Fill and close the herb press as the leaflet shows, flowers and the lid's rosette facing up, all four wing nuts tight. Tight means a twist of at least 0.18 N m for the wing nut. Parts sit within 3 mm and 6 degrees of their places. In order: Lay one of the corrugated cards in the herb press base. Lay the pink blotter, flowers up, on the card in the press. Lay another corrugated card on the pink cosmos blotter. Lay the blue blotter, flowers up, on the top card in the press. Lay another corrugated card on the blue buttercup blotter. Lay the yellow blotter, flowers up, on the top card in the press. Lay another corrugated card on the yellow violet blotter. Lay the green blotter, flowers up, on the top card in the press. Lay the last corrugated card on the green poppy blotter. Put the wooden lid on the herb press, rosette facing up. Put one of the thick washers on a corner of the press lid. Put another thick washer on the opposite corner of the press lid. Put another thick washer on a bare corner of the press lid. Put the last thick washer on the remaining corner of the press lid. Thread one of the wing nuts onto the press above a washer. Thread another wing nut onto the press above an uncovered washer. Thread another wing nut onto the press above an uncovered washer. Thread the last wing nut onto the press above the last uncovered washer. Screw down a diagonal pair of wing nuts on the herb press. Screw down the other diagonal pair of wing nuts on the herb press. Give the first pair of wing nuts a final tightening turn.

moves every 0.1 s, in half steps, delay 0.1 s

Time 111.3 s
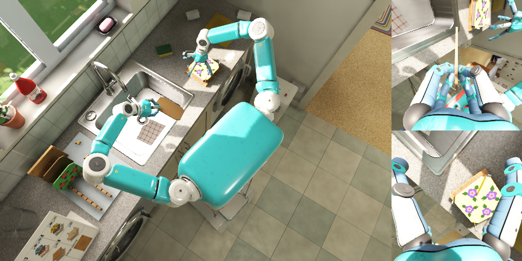C569 R491818468481597484553524582126t500408609i592500610m500593610r407500610e564734460 L443795396554572543487457589004t500508623i510500623m500490623r492500622e403734305

R455456386482486526500e508494498 L502496500t501484490m504523485
R457456383482486526500e500496498 L506496498t501484490m504523485
R455458385480488526500 Lt501484490m504523485
R453458387480488526500 Lt501484490m504523485
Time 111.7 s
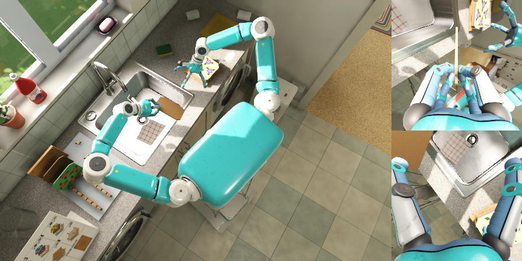C569 R481809442465588468538544581126t500408609i592500610m500593610r407500610e566732460 L444795396554572543487457589004t500508623i510500623m500490623r492500622e403734305

R453460387480486526500 Lt501484490m504523485
R455458389482486526500 Lt501484490m504523485
R459462401484488522500e466506498 Lt501484490m504523485
R471472426486492516500 Lt501484490m504523485
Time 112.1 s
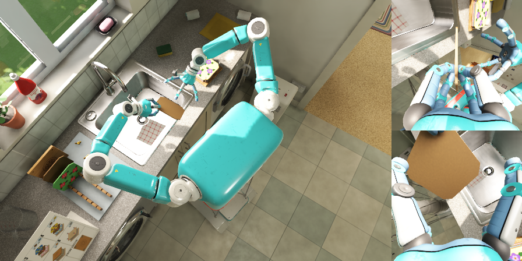C569 R470800418454575453520561577126t500408609i592500610m500593610r407500610e562734460 L444795396554572543487457589004t500508623i510500623m500490623r492500622e403734305

R481482452492494512500 Lt501484490m504523485
R492490478496498506500 Lt501484490m504523485
Lt501484490i476500484m504523485
Lt501484490m504523485
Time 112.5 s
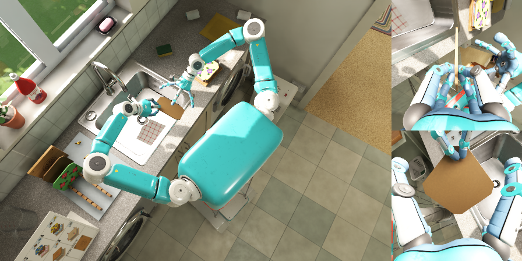C569 R466797409450569447513566574126t500408609i592500610m500593610r407500610e557735460 L443795396554572543487457589004t500508623i510500623m500490623r492500622e403734305

Lt501484490m504523485
Lt501484490i477500485m504523485
Lt501484490m504523485
R502498500 Lt501484490m504523485
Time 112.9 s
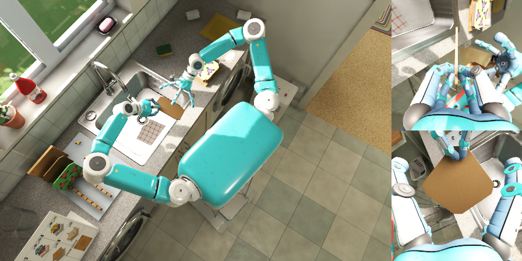C569 R466797410450569447513566574126t500408609i592500610m500593610r407500610e557735460 L443795396554572543487457589004t500508623i510500623m500490623r492500622e403734305

Lt501484490m504523485
Lt501484490m504523485
R500498498 Lt501484490m504523485
R494508492 Lt501484490m504523485
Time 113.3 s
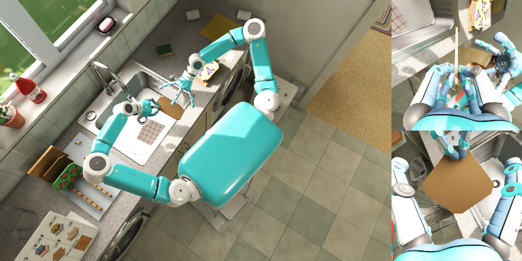C569 R466797410450569447513566574126t500408609i592500610m500593610r407500610e557735460 L443795396554572543487457589004t500508623i510500623m500490623r492500622e403734305

R486520484 Lt501484490m504523485
R474534476498500498500 Lt501484489m504523485
R464546468 Lt501484489m504523485
R468542470 Lt501484490m504523485
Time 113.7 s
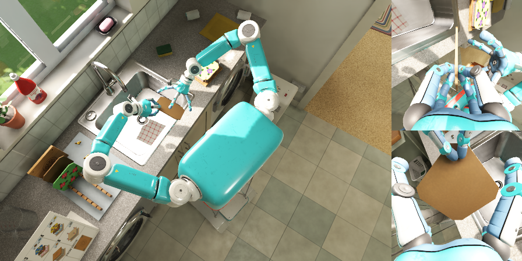C569 R462803406451569446514567573126t500408609i592500610m500593610r407500610e552737459 L444795396554572543487457589004t500508623i510500623m500490623r492500622e403734305

R476530476 Lt501484490m504523485
R488516484500500500500 Lt501484490m504523485
Lt501484490m504523485
Lt502484490m505523485
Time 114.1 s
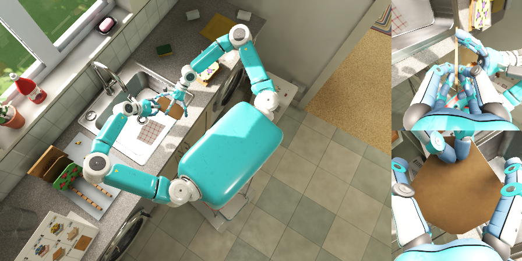C569 R457809401451569446514567573126t500408609i592500610m500593610r407500610e543740457 L444795396554572543487457589004t500508623i510500623m500490623r492500622e403734305

Lt502484490m505523485
Rt500502502i497500502m500497502r503500502 Lt502484490m505523485
Rt500510508i489500508m500489508r511500508 Lt502484490m505523485
Rt500511508i488500508m500488508r512500508 Lt502484490m505523485
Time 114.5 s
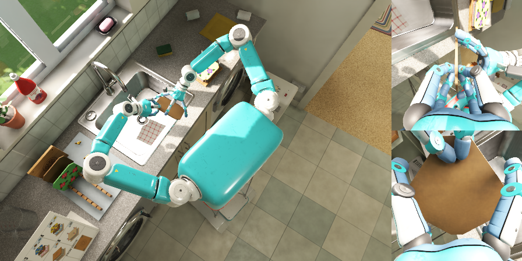C569 R457809402451569446514567573126t500409610i591500611m500592611r408500611e543740457 L444795397554572543487457589004t500508623i510500623m500490623r492500622e403734305

Rt500512508i490500507m500490507r510500507 Lt502484490m505523485
Rt500505503i493500504m500493504r507500504 Lt502484490m505523485
Rt500498499i499500500m500495503r506500503 Lt502484490m505523485
Rt500501500i495500502m500496502r504500502 Lt502484490m505523485
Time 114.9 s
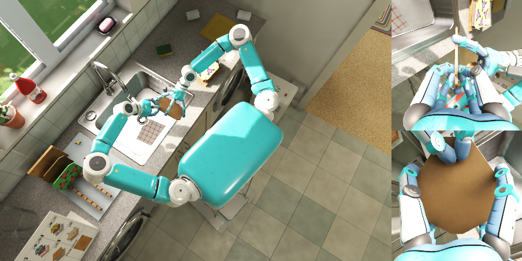C569 R457809402451569446514567573126t500418618i582500618m500582618r418500618e543740457 L443795397554572543487457589004t500508623i510500623m500490623r492500622e403734305

Rt500505503i490500505m500491504r509500504 Lt502484489m505523485
Rt500508504i485500507m500487506r514500506 Lt502484489m505523485
Ri486500506m500487505 Lt502484490m505523485
Lt502484490m505523485
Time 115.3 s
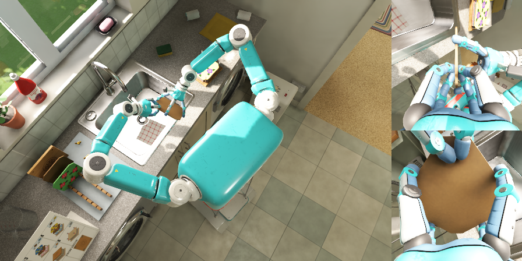C569 R457809402451569446514567573126t500418618i581500618m500580619r420500619e543740457 L443795396554572543487457589004t500508623i510500623m500490623r492500622e403734305

Lt502484490m505523485
Lt502484490m505523485
Lt502484490m505523485
Lt502484490m505522485
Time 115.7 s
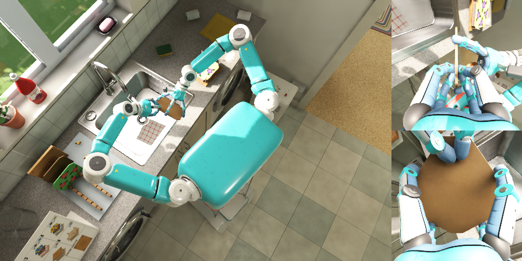C569 R457809402451569446514567573126t500418618i581500618m500579619r420500619e543740457 L443795396554572543487457589004t500508623i510500623m500490623r492500622e403734305

Lt502484490m505522485
R500500498 Lt502484490m505522485
Lt502484490m505523485
Lt502484490m505522485r521500484
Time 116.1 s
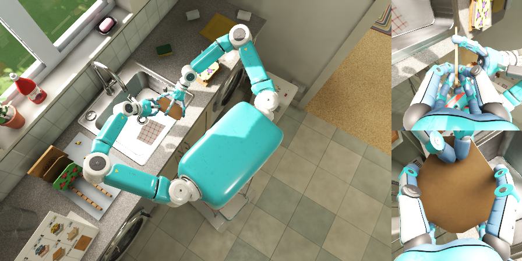C569 R457809402451569446514567573126t500418618i581500618m500579619r420500619e543740457 L443795396554572543487457589004t500508623i510500623m500490623r492500622e403734305

Lt502484490m505522485
Lt502484490m505522485
Lt501490494i486500492m502514492r514500491
Lt500498499i497500499m501503499r503500499
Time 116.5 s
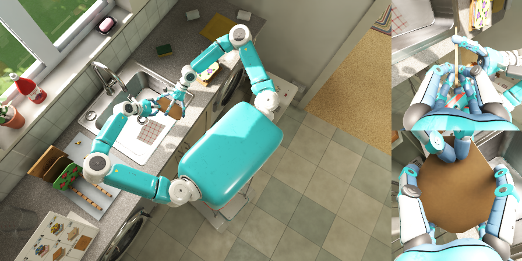C569 R457809402451569446514567573126t500418618i581500618m500579619r420500619e543741457 L443795396554572543487457589004t500508623i510500623m500490623r492500622e403734305

Lt500501500i501500500m500499500r499500500
Lt500502500i502500500m500498500r498500500
Lt500503499i503500499m500497499r497500499
Lt500507500i506500500m500494500r494500500
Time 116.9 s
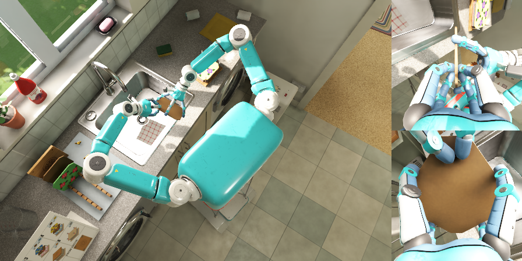C569 R457810402451569446514567573126t500418618i581500618m500579619r420500619e543741457 L443795396554572543487457589009t500510623i512500623m500488623r489500623e403734305

Lt500512500i510500500m500490500r489500500
Lt500509501i511500500m500489500r491500501
Ri488500505m499489505r514500506 Lt500505500i506500500m500493500
R502496498 L500498498i501500500m500499500
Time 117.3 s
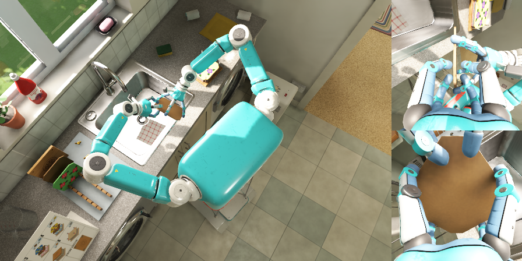C569 R457810402451569446514567573126t500418618i581500618m500579619r420500619e543741457 L444795397555572543487457589029t500521623i522500623m500479623r481500623e403734305

L496492494
L486478486
L470462472500502502500i499500500
L451452451496506504500
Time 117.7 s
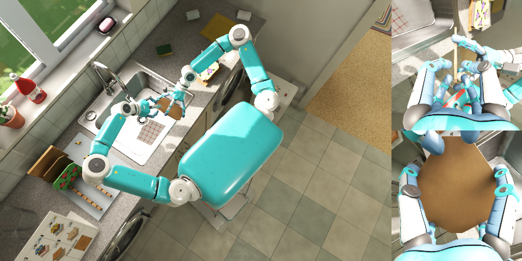C569 R457810402451569446514567573126t500419618i581500618m500579619r420500619e542740457 L441792395554572543487457589029t500521623i521500623m500479623r479500623e403734303

R504498506502502498500 L433458431492512506500
R514502522504502494500 L425480415486518512500
R525506546508504490500m499488504 L421500407482524516500e498494456
R539512574512508484500m499488504 L423508405482528516500e500494464
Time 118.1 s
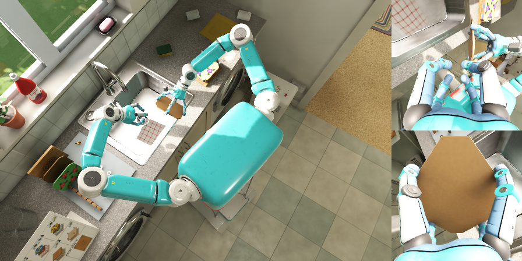C569 R459810405453571448517565574126t500419618i581500618m500579619r420500619e544740457 L426786379553579531499463593029t500521623i521500623m500479623r479500623e402732292

R549516597516510480500m499488504 L423508405482528516500e500496468
R555518607518512478500m499489505 L423506405480526516500e502496470
R557518609518512476500m499489505e538480502 L421508405480526516500
R557518609518512476500m499488505e530482500 L423508405482526516500
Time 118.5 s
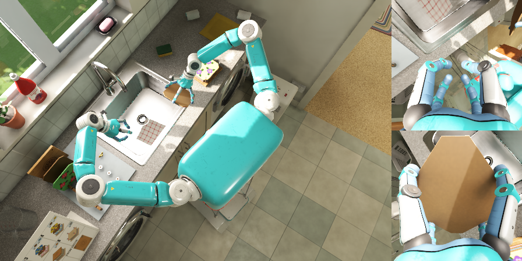C569 R470815427461583461532552579126t500419618i581500618m500579619r420500619e553736459 L408788358548587509522478595029t500521623i521500623m500479623r479500623e402731284

R555518609518512476500m499488505e524488500 L423508405482526516500
R555520609520510476500m499488505e520492500 L421508403480528516500
R555520609520510476500m499488505e514496500 L421508403480528518500
R555518609518512478500m499488505e508500502 L423508407482526518500
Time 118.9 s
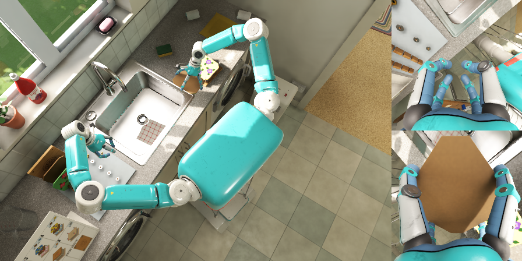C569 R482820451474594476546534582126t500418618i581500618m500579619r420500619e559733459 L391791337538592488543494590029t500521623i521500623m500479623r479500623e403731279

R557520611518512476500m499488505e502504502 L423508403482526516500
R555520609518512476500t499506502m499488505e496508502 L425508405480526516500
R553522607518512476500m499488505e490512502 L423508403480528516500
R551526601518510478500t499506503m499488505e492528508 L423508405482528516500
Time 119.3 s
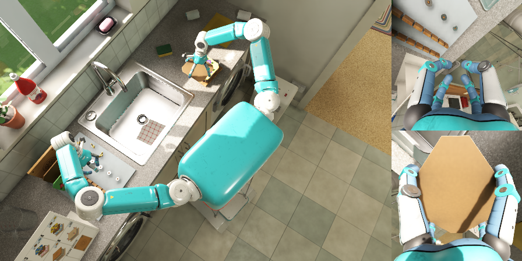C569 R495825476490599491558514580126t500419617i581500618m500579619r420500619e560734460 L373793315522593469560512579029t500521623i521500623m500479623r479500623e403732273

R543530582516508482500t499506503m498488505e494536510 L425508407482526516500
R527538550510506490500t499506503m498488505 L427508407482526518500
R510534520504502496500t499506503m498488505 L435506419484524516500
R504520504t499506503m498488505 L451506437488518510500
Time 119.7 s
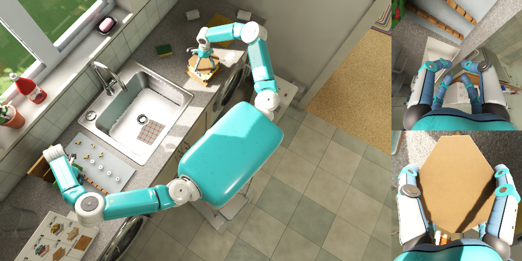C569 R502833491500600500563500578126t500418617i581500618m500579619r420500619e558741461 L356795295504589454572529563029t500521623i521500623m500479623r479500623e404734268

Rt499506503m498488505 L470502462492510506500
Rt499506503m498488505 L488498482496504504500
Rt499506503m498488505
Rt499506503m498488505
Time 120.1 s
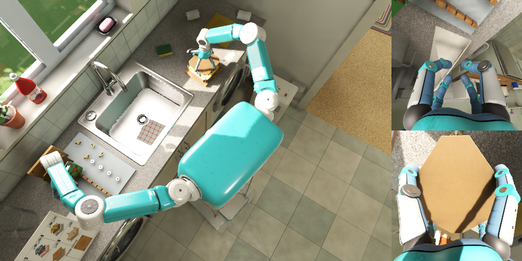C569 R503834491501600500562500578126t500418618i581500618m500579619r420500619e557742462 L350796288497586450574535557029t500521623i521500623m500479623r479500623e404735266

Rt499506503m498488505
Rt499506503m498488505
Rt499506503m498488505r514499505
Rt499506503i489499505m498488505r514499505
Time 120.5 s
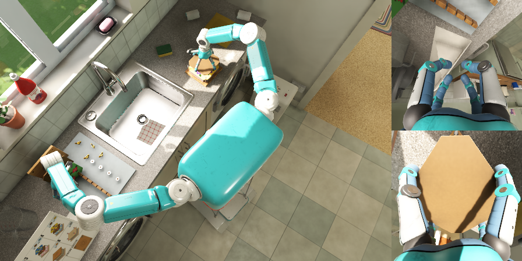C569 R503834491501600500562500578126t500418618i581500618m500579619r420500619e557742462 L350796288497586450574535557029t500521623i521500623m500479623r479500623e404735266

Rt499506503i489499505m498488505r514499505
R500510500500502500500t499506503m498488505
R498528500t499506503i488499505m498488505r514499506
R498542498500502500500t499506503i488499505m498488505r514499506
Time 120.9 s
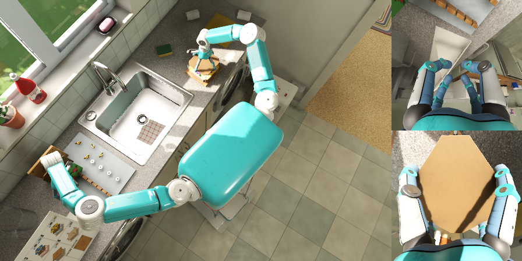C569 R502836491501600500563500578126t500418618i581500618m500579619r420500619e557743462 L350796288497587450574535557029t500521623i521500623m500479623r479500623e404735266

R500548498t499506503i488499505m498488505r514499506
R502540498t499506503i489499505m498488505r514499506
R502526498t499506503i489499505m498488505r514499506
R500510500t499506503i489499505m498488505r514499505
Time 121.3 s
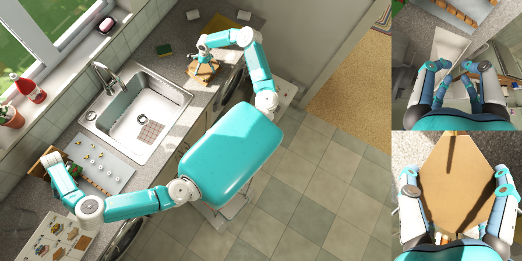C569 R502846491501600500564500577126t500418618i581500618m500579619r420500619e554749462 L350796288497587450574535557029t500521623i521500623m500479623r479500623e404735266

Rt499506503i488499505m498488505r514499505
Rt499506503i488499505m498488505r514499505
R502498498i488499505m498488504r514499505
Rt499505502i490499504m499490504r512499505
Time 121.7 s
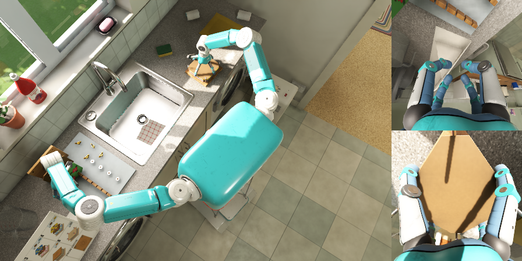C569 R502847491501600500564500577126t500418618i581500618m500579619r420500619e554751463 L350796288497587450574535557029t500521623i521500623m500479623r479500623e404735266

R502496498t500502501i496500502m499496502r505500502
Rt500499500i501500500m500501500r499500500
R502494500t500498499i502500499m500502499r498500499
R502492500t500497498i503500498m500503498r497500498
R500480498t500496497i504500497m500504497r497500497
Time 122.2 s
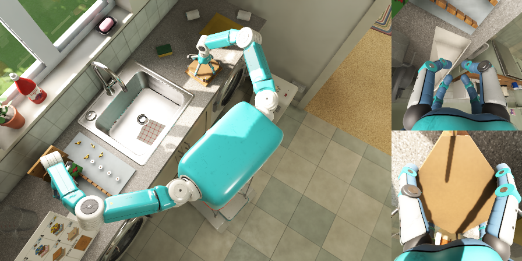C569 R502847491501600500564500577126t500417617i583500617m500581618r418500618e554750463 L350796288497587450574535557029t500521623i521500623m500479623r479500623e404735266

R500464498t500491493i510500493m500511493r490500493e504474496
R502442498i508500494m500510493r490500493
R504424498
R502428498
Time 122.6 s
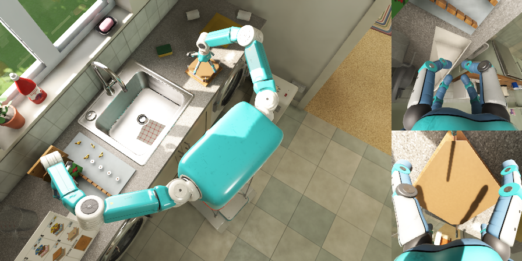C569 R502840491501600500564500577126t500409611i590500612m500589613r411500613e555745462 L350796288497586450574535557029t500521623i521500623m500479623r479500623e404735266

R502446498
R502470498
hold
R502496498
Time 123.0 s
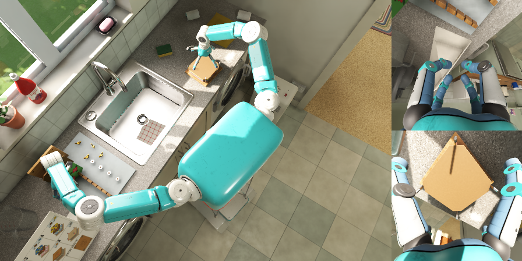C569 R502828491501600500564500577126t500407610i591500611m500592611r409500611e558739461 L350796288497587450574535557029t500521623i521500623m500479623r479500623e404735266

hold
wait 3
R502498500 B500501498
B498501489
B495501475
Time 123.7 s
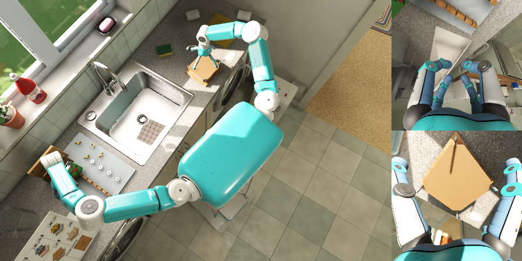C569 R503828491501600500564500577126t500407610i591500611m500592611r409500611e559739461 L350796288497587450574535557029t500521623i521500623m500479623r479500623e404735266

R506496498 L504496502 B492500461
B490499451
B488497441
R502498500 B487496433
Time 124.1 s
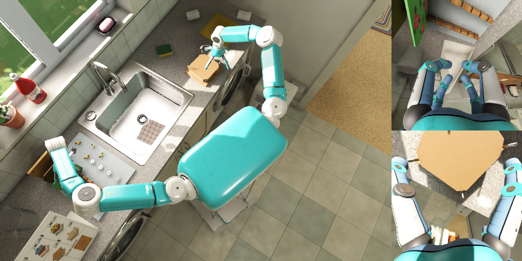C569 R525828489501600500573500568126t500407610i591500611m500592611r409500611e574739454 L348796307491587451581535547029t500521623i521500623m500479623r479500623e399735277

L500498502500502500500 B487494425
R502498502500502500500 B487492422
L500498502 B487490423
R500498500 B488488424
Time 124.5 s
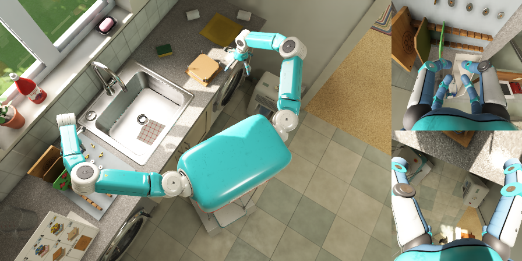C569 R556828482501600500584500554126t500407610i591500611m500592611r408500611e598739439 L350796335482587453588535531029t500521623i521500623m500479623r479500623e394735295

B490487428
B493485437
B496483453
R496500502 L500498500 B499482472
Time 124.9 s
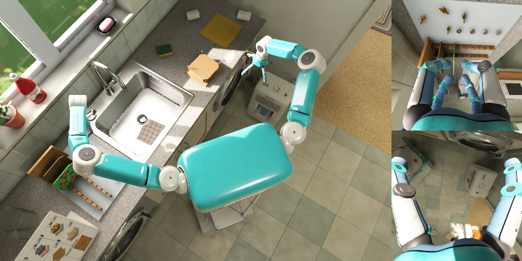C569 R581828472500600500592500540126t500407610i591500611m500592611r408500611e616739422 L354796359475587457592535517029t500521623i521500623m500479623r479500623e392735313

L498500496
R497496499 L497498495
R499496498500498500500
hold
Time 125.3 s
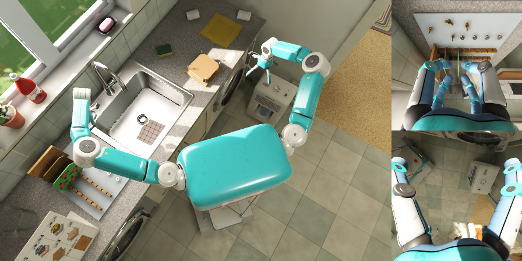C569 R586828471501600499593500537126t500407610i591500611m500592611r408500611e621739418 L355796365473586457593535514029t500521623i521500623m500479623r479500623e391735320

hold
L500498500500498500500
L501498497
hold
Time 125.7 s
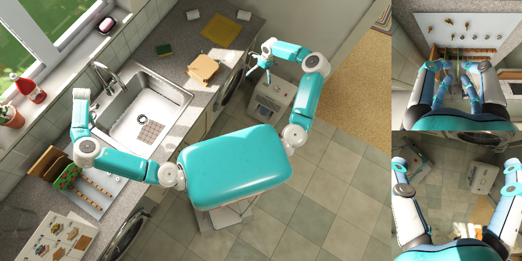C569 R585828471501600499593500538126t500407610i591500611m500592611r408500611e621740418 L355796365474587457592535515029t500521623i521500623m500479623r479500623e391735320

hold
L492500481 B500500500
L481502465
L470506439
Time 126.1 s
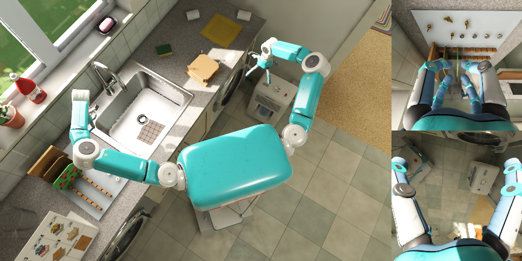C569 R585828471501600499593500538126t500407610i591500611m500592611r408500611e621740418 L354797362474586457592535515029t500521623i521500623m500479623r479500623e391735318

L459510418
L451516406
L448524405
L453540416
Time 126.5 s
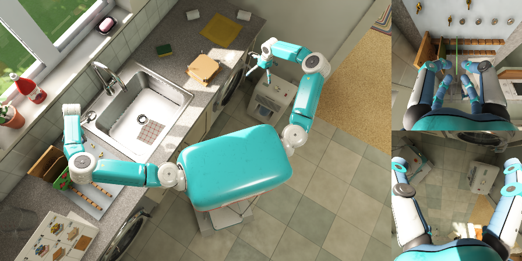C569 R585828471501600499593500538126t500407610i591500611m500592611r408500611e621740418 L345800345474587457592535515029t500521623i521500623m500479623r479500623e389737305

L464552431
L473548453501502502500
L484536474
L494518489500500500500
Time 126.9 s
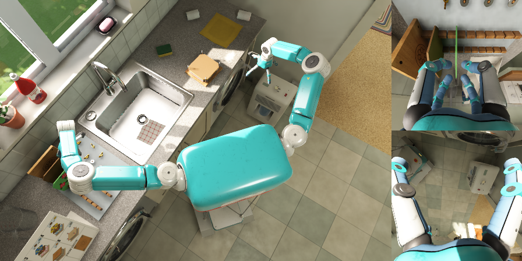C569 R585828471501600499593500538126t500407610i591500611m500592611r408500611e621740418 L337810332473587458592536514029t500521623i521500623m500479623r479500623e389740297

L500504496
hold
hold
hold
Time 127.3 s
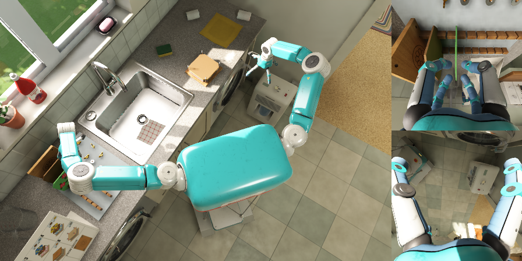C569 R585828471501600499593500538126t500407610i591500611m500592611r408500611e621740418 L337812331473587458592535514029t500521623i521500623m500479623r479500623e388740297

hold
hold
hold
hold
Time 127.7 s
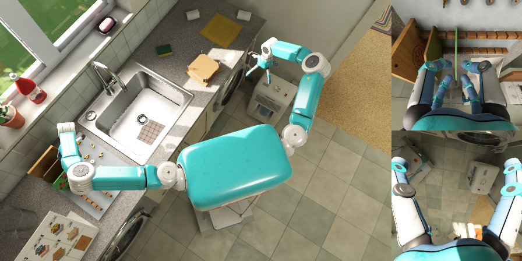C569 R585828471501600499593500538126t500407610i591500611m500592611r408500611e621740418 L337812331473587458592535514029t500521623i521500623m500479623r479500623e388740297

L502496499
hold
L500498500
L500498500
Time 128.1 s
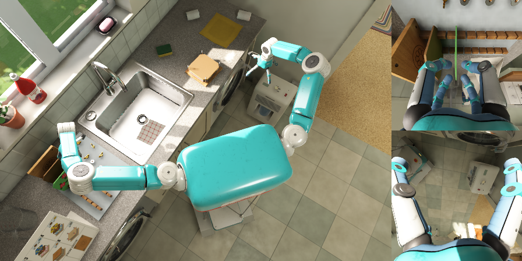C569 R585828471501600499593500538126t500407610i591500611m500592611r408500611e621740418 L337812331473587458592535514029t500521623i521500623m500479623r479500623e388740297

hold
L501500497
L496510493
L492520489
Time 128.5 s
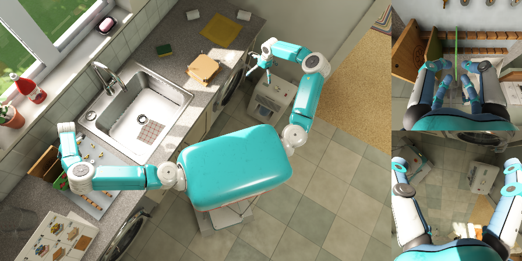C569 R585828471501600499593500538126t500407610i591500611m500592611r408500611e621740418 L337812331473587458592535514029t500521623i521500623m500479623r479500623e388740297

L490530485
L488536481500502500500
L489532483
L493522486
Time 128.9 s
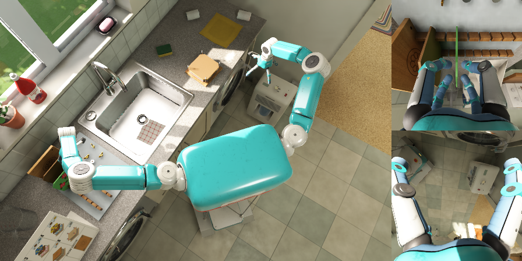C569 R585828471501600499593500538126t500407610i591500611m500592611r408500611e621740418 L335819329473587458593535514029t500521623i521500623m500479623r479500623e388742298

L496510493
hold
hold
Lt500496500i496500500m500504500r504500500
